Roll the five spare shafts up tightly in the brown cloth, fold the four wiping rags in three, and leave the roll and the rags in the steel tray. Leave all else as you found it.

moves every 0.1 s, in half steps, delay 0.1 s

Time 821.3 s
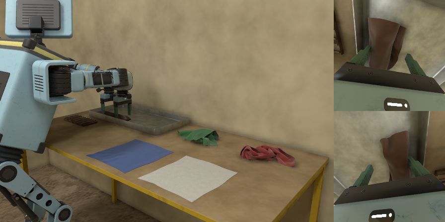C515 R432635725500600500435500424096e439563649 L409634743500600500565500576095e336558737

R503496505 L505496505
hold
hold
hold
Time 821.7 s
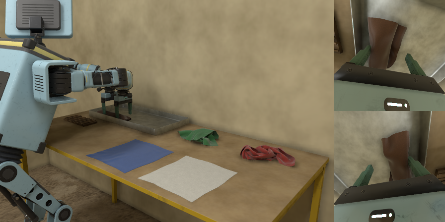C515 R433634726500600500435500424096e438563650 L410634744500600500565500576095e336558737

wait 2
R502500500
R502498502 L502498502
R503496505 L503496505
R503494505 L503494505
R505494505 L503494505
R505494505 L505494505
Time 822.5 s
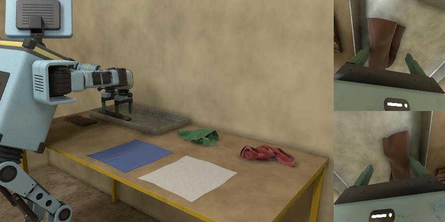C515 R433633726500600500435500424096e438563650 L411633745500600500565500576095e337557737

R505494505 L505494507
R503494507 L505496507
R505496507 L505496507
R505496507 L505496505
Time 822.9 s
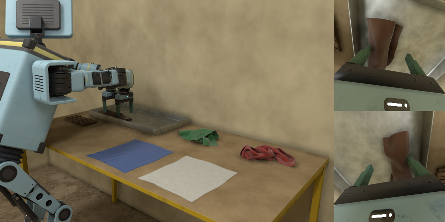C515 R434632728500600500435500424096e436563652 L412631746500600500565500576095e338557736

R505496505 L505496505
R505496505 L505496505
R505496505 L503496505
R503498505
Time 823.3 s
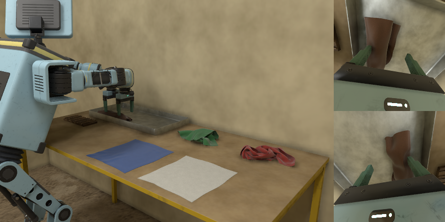C515 R435631729500600500435500424096e435563652 L413631747500600500565500576095e339557735

L502498502
hold
hold
hold
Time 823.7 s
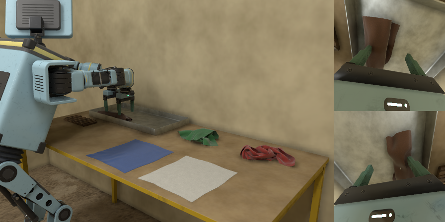C515 R436631729500600500435500424096e435563653 L413630747500600500565500576095e339557735

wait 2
R500500500500500500497 L500502500
L500504500500500500495
R502500502500500500494 L500506502
R504502503500500500489 L500508502500500500494
R503502505 L504508503
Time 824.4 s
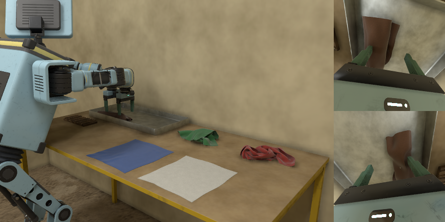C515 R436631729500600500435500424092e434563653 L413631748500600500565500576090e339558735

R503502505500500500494 L505504505500500500494
R505502505 L505504507
R505504507500500500494 L507504509500500500494
R505504507 L507504509
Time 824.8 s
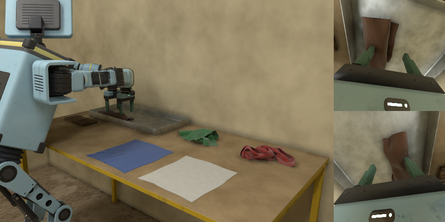C515 R437631730500600500435500424079e433563654 L414632748500600500565500576079e340559734

R505502507500500500497 L507504509502500500497
R505502505 L507504507
R503502505 L505504505
L504502503500500498500
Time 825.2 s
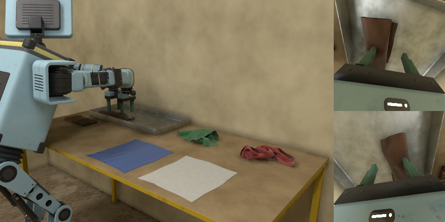C515 R437631731500600499435499424070e431564655 L415632750499600500565500576070e342560733

L502502502
hold
R502502500
hold
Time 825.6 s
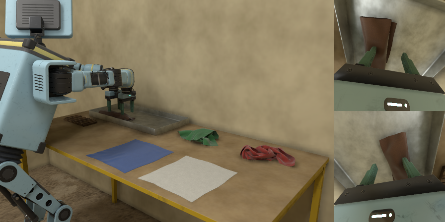C515 R438631731500600499435499424070e430564656 L415632750500600500565500576070e342560733

hold
hold
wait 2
R500500502 L502504502500500500492
R502496502 L502504502500500500479
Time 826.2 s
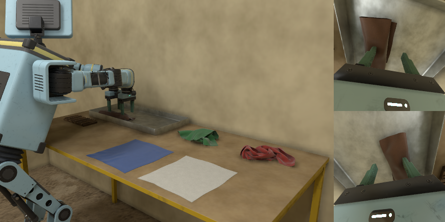C515 R438631731500600499435499424070e430564656 L415632750500600500565500576070e342560733

R502492502 L502504502
R502490500502500500507 L504504503502500500489
R500488500 L504504503
R500486500500500500509 L503504505500500500494
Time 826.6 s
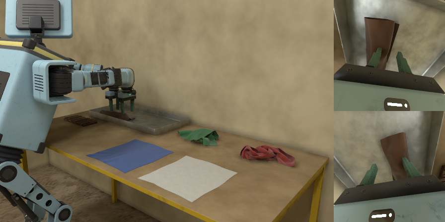C515 R438630732500600500435500424071e431564655 L416632751500600500565500576040e343560732

R500488500 L501506504
R500492500
R500496500
hold
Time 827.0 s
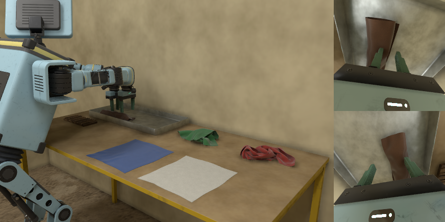C515 R438627731500600500435500424080e431562655 L416632751500600499565501576034e344561731

hold
R502500502500500498490 L502498502502500498500
R503500505502500498470 L502492502
R505500507505500497500 L502480502505500497500
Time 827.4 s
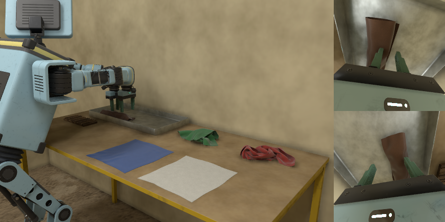C515 R438627731500600500435500424072e431562655 L416632751500600500565500576034e344561732

R509502509505500497472 L502474502507500495489
R512502512507500495500 L507480507507500493500
R514504516509500493474 L512492514509500493478e498484500
R517506521510500489500 L515502520511500492500
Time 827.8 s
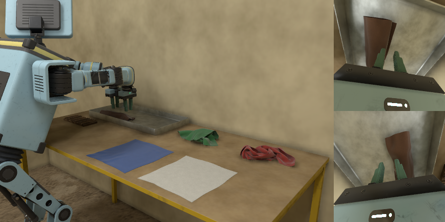C515 R440627733503600504435505424029e431562655 L417628752504600504565495575023e341558733

R517510521510500489492 L517506521512500490500
R512516516509500493500 L512516516507500493500
R507522509507500497500 L507522509505500497500
R504528503502500498500 L506528503502500498500
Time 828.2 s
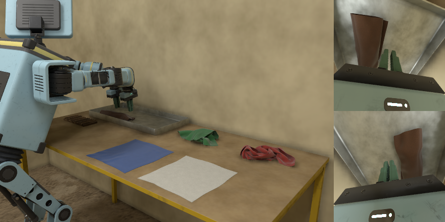C515 R443629737509599511435514425004e431563655 L420629756509599511565486575008e342557733

R502530500 L502530500500500498503
R500532502 L500532500500500500503
R498530502 L500528500500500500503
R500524500 L500524498500500500496
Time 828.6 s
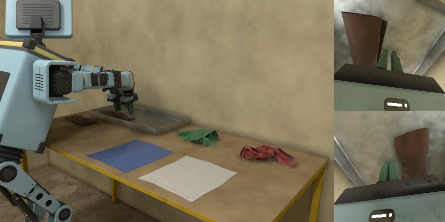C515 R443636738510599512436515425004e429567656 L421635756510599512565484575011e343561732

R502518498 L500516500
R500510500 L500510500
hold
hold
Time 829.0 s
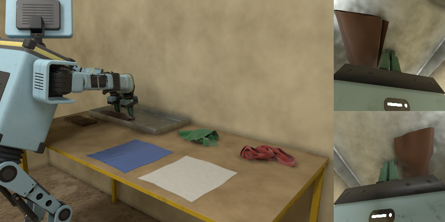C515 R444640738510599512435515425004e428570656 L421639756510599512565484575004e343564732

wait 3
R496502497498500502500 L496500497498500502500
R493502495497500504500 L495500495495500503500
R489502490495500505500e500494502 L491502491495500505500
R488502486493500507500e497494504 L490502486493500505500
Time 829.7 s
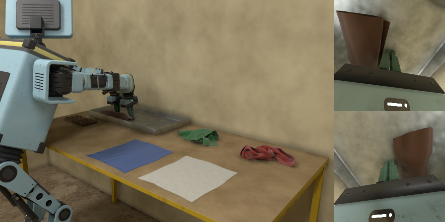C515 R443640737509599511435514425004e428570656 L420639756509599510565486575004e343564732

R486502486491500507500 L488500486493500507500
R488502484491500507500 L486500486493500507500
R486502484493500505500 L488500484493500507500
R488502484493500505500 L486502486493500505500
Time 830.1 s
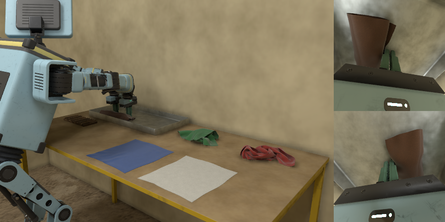C515 R440640735504600505435507424004e427569657 L418639753504600505565493575004e343564732

R486502484493500505500 L488500484493500505500
R486502484493500505500 L486500486493500505500
R484502484495500505500 L488500484493500505500
R486502484495500505500 L486500484495500505500
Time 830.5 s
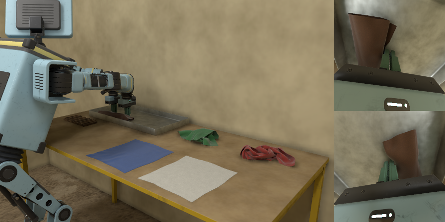C515 R437640731500600500435501424003e430569655 L415640749500600500565500576004e342564733

R486502484493500505500 L486500484495500505500
R486502484493500505500 L488500486495500503500
R488502486 L490500488e493492507
R490502488 L491500491498500502500e495490505
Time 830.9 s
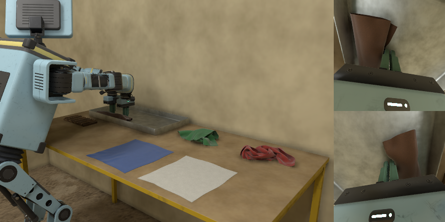C515 R435640728497600497435496424004e431569654 L412640746497600497565504576004e341564733

R490502488 L491500491
R490502488 L491500491
R492502489 L493500491
R491502491 L493500491
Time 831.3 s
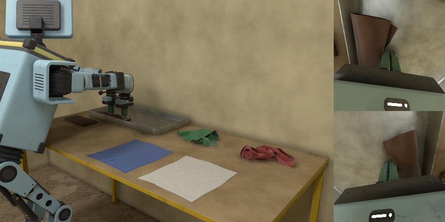C515 R433640726497600497435496424004e435568652 L410640744497600496565505576004e339562735

R493502491 L493500493
R495502493 L495500495
hold
hold
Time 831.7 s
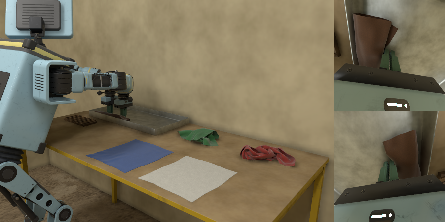C515 R432640725497600497435496424004e436568651 L409640743497600496565505576004e338562736

hold
R496502497 L498500498
R495502495 L497500495
R493502493 L497500493
R493502493 L497500495
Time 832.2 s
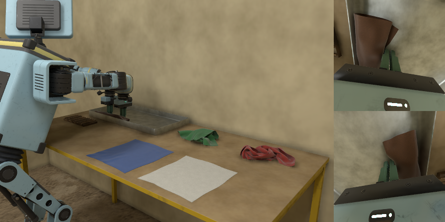C515 R432640724497600496435496424004e437567651 L409640742497600496565505576004e338562736

R495502493 L497500495
R495502493 L496500497
hold
hold
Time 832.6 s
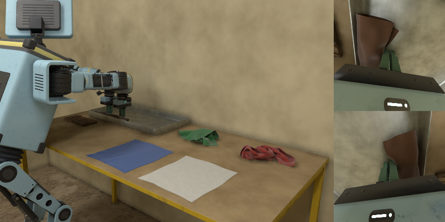C515 R431640723497600496435496424004e438567650 L408640742497600496565505576004e337562737

hold
R502502502e493496505 L500498500
R505500505 L503498505
R509498509 L507496507
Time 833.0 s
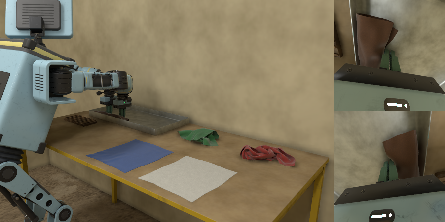C515 R431640723497600496435495424004e438567650 L408640742497600496565505576004e337561736

R512494514 L509492509
R510480514502500498500 L509478509502500498500
R507464509505500497504 L507466507505500497504
R504454503507500495500 L503456505507500495500
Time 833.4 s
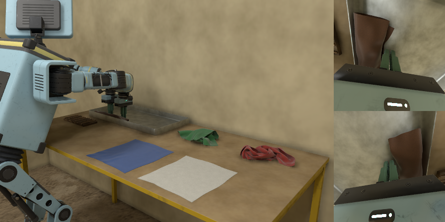C515 R433636726498600498435497424006e436565651 L410635744498600497565503576007e338560736

R500448498507500495513 L500448500507500495512
R495440493507500495500e525454481 L493440493505500495500e476452515
R488436488505500495506 L490436486505500495506
R488446486505500497500 L490446486505500495500
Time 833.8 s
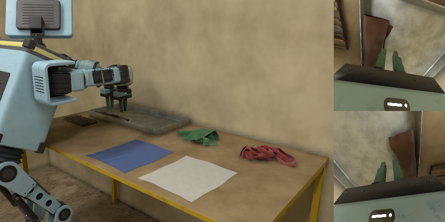C515 R432623724502600502435503424025e442556647 L409623743502600502565497576025e333550739

R492460489505500497500 L492460489505500497500
R497480493 L495480495
hold
hold
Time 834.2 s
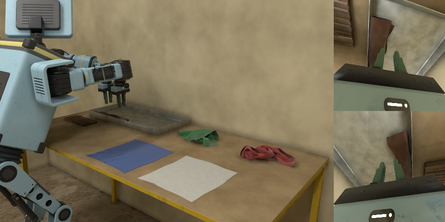C515 R431618723504600505435506424025e444552645 L408618741504600504565494576025e330547740

hold
R501500496500496500500 L501498496500504500500
R502498488500492498503 L499496492502510500500
R505496477501484496500 L496496485504516499500
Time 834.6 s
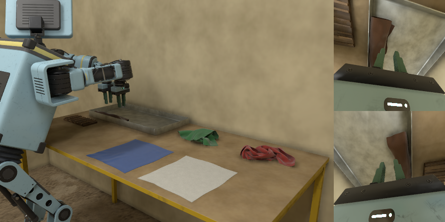C515 R431618722504600504436506423025e444552645 L408618741504600504567494574025e330547740

R507494465501476496500 L495496479504522499503
R510492457501470494500 L494494473506528499500
R511492451501468492500e535480457 L492492471508534499500e494482499
R511492449501466492500e533480454 L492492469508536499500
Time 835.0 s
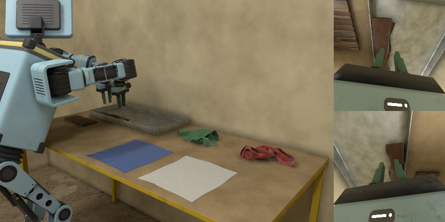C515 R432617714507600506452509413028e450551638 L406616736506600508579491561028e329545740

R509492449501466492503e531484454 L493492467508534499503
R509492451501466492500e529486452 L493492467508534499500
R511492449501464494503e530490448 L492494469508534501500
R511490449501464494500e528488446 L492492469508534499500
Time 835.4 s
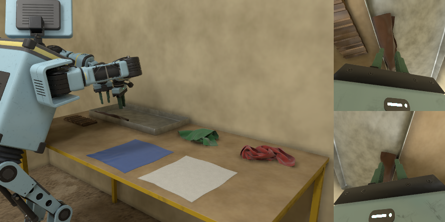C515 R435615703511599510477513404033e457547628 L405615729509599512592487537031e328542740

R509494449501466492500e523490451 L493494467508536499503
R509494449501466490500e521492451 L493492465508536499500
R509496449501466490503e519494450 L493496463508534501500
R508498449499466490500e517490450 L496500459510532501500
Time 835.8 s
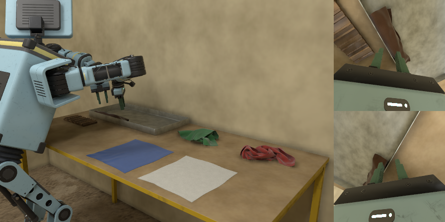C515 R437613692514598515503515401036e462545617 L403613722513598516598485511034e327539740

R506502446499468490500 L498504457512532502503
R504506446500468488500 L497506453514534502500
R506508446500468486500 L497506451514534502500
R506508446500468486500 L499506451514532502500
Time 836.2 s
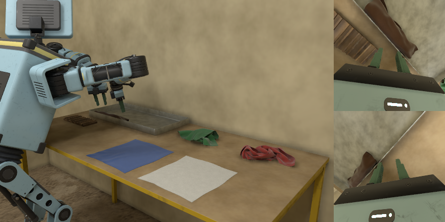C515 R439614681519596519529513405036e466543606 L402614712516596521598487485037e330537738

R504508446500468486504 L499506451514532502503
R504508444498466486500 L499508449514532502500
R504506446498468486504 L497508451514532502500e528488478
R504508446500468486500 L497508451514534502500e530488474
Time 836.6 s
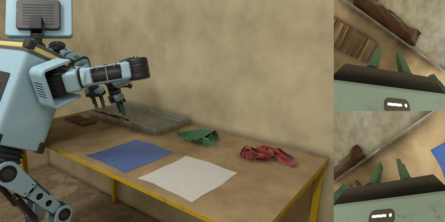C515 R440616669524594524553509415041e468544594 L402616702520594527592491461040e336536734

R504508446500468486500 L499508451514532502500e532492472
R503506452500472488500 L500506456514528502500e530494474
R502506460499476490500 L500506462512524502503e526496477
R500504472499482492500 L498504473508518501500e519494481
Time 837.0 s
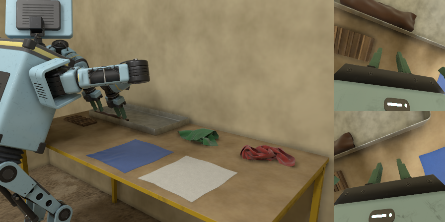C515 R441617658527592530570503429041e469546582 L402617692525591531580498440040e342534729

R501502482501488494500 L498502484504512501500
L499502492
L500502498
hold
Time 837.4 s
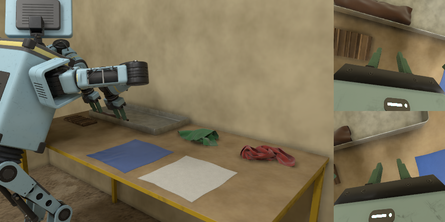C515 R441618655527590532576500435041e469547576 L402618689527591532576500435043e345533726

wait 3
B500499500
B500497500
B500493500
B500488500
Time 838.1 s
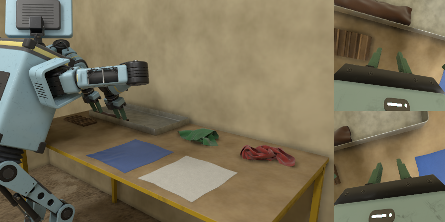C515 R441618655528591532576500435041e469547576 L402618689527591532576500435043e345533726

B501484500
B501481500
B501478500
B500475499
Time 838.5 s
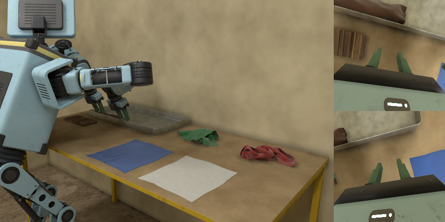C515 R446618651528591532576500435041e474547572 L407618684527591532576500435043e350533722

R500500498 B500472499
B501469500
B501467500
B501465500
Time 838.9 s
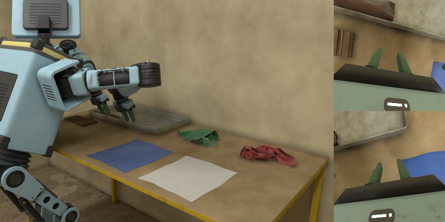C515 R455618643528590532576500435041e483547564 L416617677528591532576500435043e360533714

B501464499
B501463499
B501462500
B501461500
